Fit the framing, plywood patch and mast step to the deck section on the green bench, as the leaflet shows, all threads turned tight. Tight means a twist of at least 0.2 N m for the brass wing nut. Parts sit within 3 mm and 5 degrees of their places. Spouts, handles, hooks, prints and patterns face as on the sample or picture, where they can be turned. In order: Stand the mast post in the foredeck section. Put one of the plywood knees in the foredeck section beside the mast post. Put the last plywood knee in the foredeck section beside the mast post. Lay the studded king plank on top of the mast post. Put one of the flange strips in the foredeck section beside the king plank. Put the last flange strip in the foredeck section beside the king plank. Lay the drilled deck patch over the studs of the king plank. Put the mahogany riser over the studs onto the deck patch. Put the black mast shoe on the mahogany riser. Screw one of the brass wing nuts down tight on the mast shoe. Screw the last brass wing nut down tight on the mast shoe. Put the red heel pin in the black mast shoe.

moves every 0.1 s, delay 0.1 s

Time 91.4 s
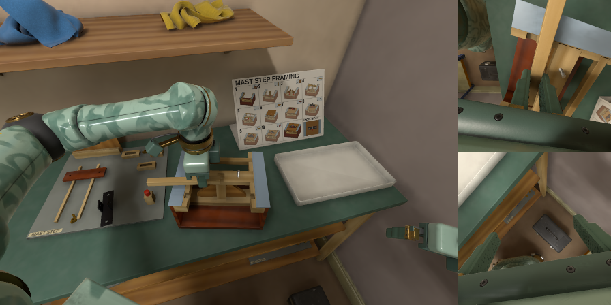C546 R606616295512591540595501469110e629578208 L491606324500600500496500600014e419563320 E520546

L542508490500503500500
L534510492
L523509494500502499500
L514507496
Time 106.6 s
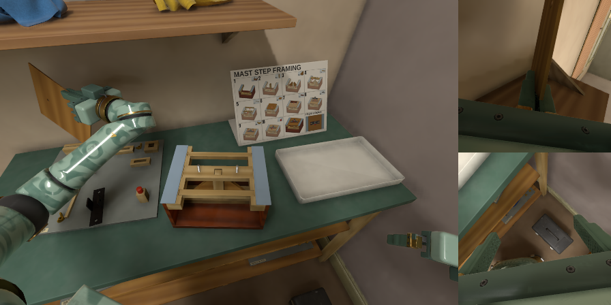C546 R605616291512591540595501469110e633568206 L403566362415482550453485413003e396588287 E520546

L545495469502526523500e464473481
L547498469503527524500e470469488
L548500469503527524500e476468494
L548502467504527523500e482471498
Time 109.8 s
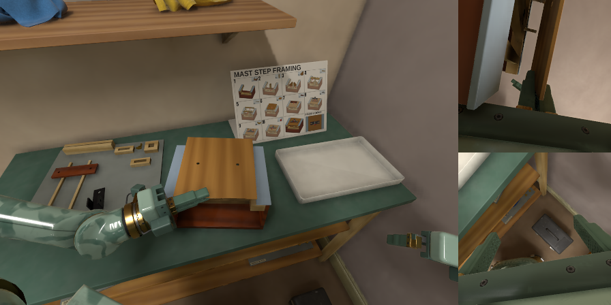C546 R605616291512591540595501469110e633568206 L491595312591500542500400500003e378559284 E520546

L500503501
L500504500
L500505499
L500505499
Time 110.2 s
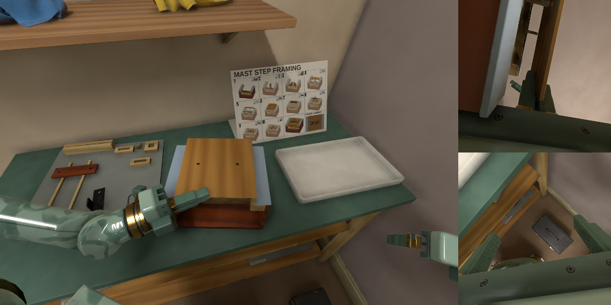C546 R605616291512591540595501469110e633568206 L491597313590499543499400501003e379561285 E520546

L500504500
L500504500
L500505500
L500505500
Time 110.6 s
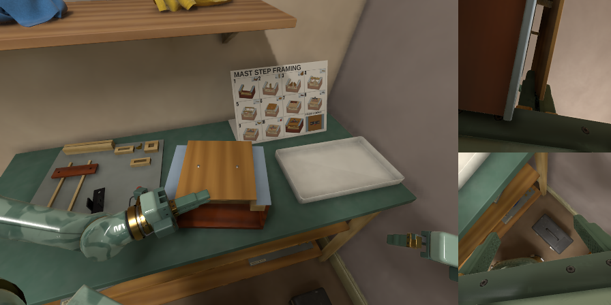C546 R605616291512591540595501469110e633568206 L491599313590499543499400501003e379562285 E520546

L500504500
L499504499
L499504499
L500505500
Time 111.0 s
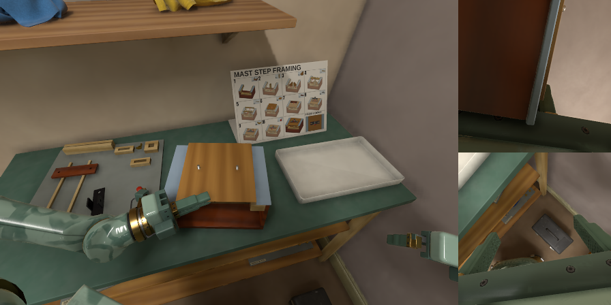C546 R605616291512591540595501469110e633568206 L491601313590499543499400501003e380563285 E520546

L500505500
L500504500
L500504500
L500505500
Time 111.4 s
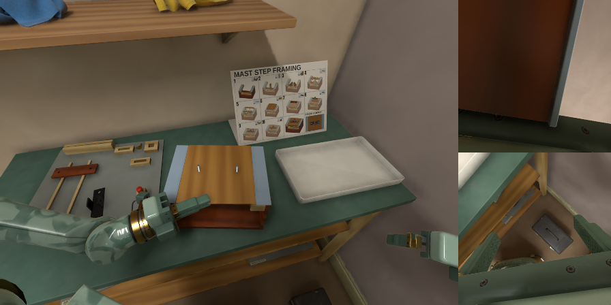C546 R605616291512591540595501469110e633568206 L491603313590499543499400501003e380564285 E520546

L500499500
hold
hold
hold
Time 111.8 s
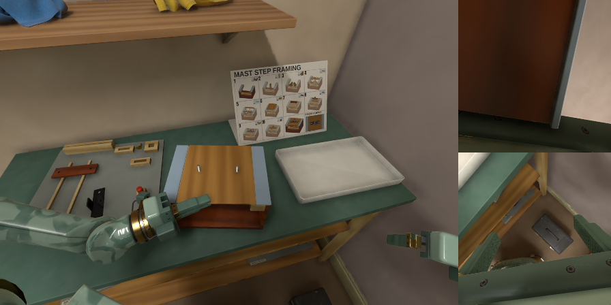C546 R605616291512591540595501469110e633568206 L491603313590499543499400501003e380564285 E520546

hold
hold
L500500499500500500517
hold
hold
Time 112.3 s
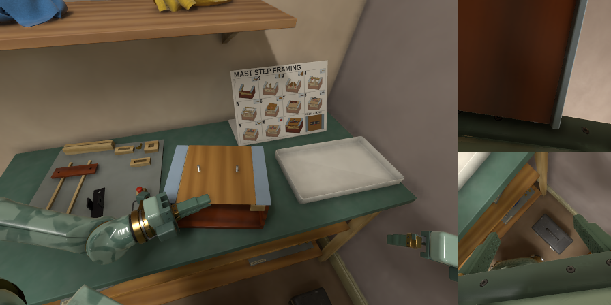C546 R605616291512591540595501469110e633568206 L491603313590499543499400501020e380564285 E520546

hold
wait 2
L500499497
L499499494
L499499489500499500500
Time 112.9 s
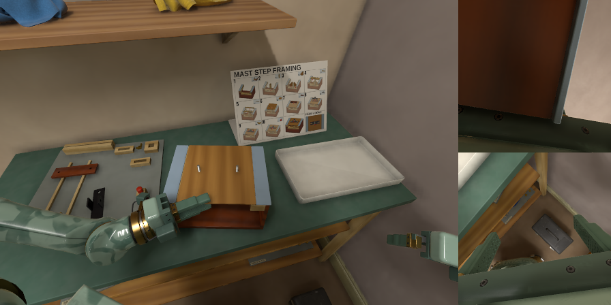C546 R605616291512591540595501469110e633568206 L491603312590499543499400501020e380564285 E520546

L498499484500498498500
L495496481498495493500
L489491482496491487532
L479485487493486479500
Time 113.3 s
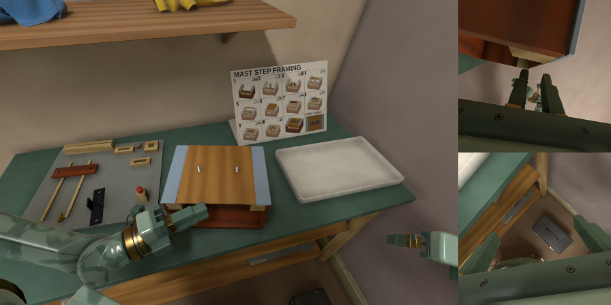C546 R605616291512591540595501469110e633568206 L487601304584489553485401505049e380567282 E520546

L470480494491481472500
L460478503490477467500
L451479511489475464500
L446483518489474464500
